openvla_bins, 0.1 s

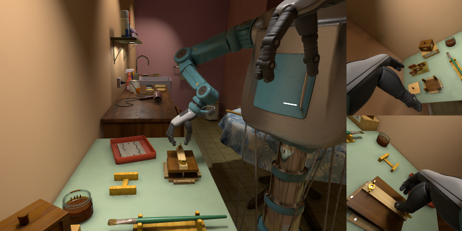R 27 108 906, -2 96 28, -100 -1 -4, 32, tips 15 23 125, 24 70 126, 6 69 126. L 179 -69 342, -1 96 28, 88 -12 45, 96, tips 15 12 123, 21 -106 124, 4 -106 125. Base. Camera 1279, 1 -96 -28

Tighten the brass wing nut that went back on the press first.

128 130 121 128 98 119 62 128 129 128 128 127 128 128 126 128 128 128 128 128 128 128 255 128 128 128 128 128 128 128 128 128 128 128 128
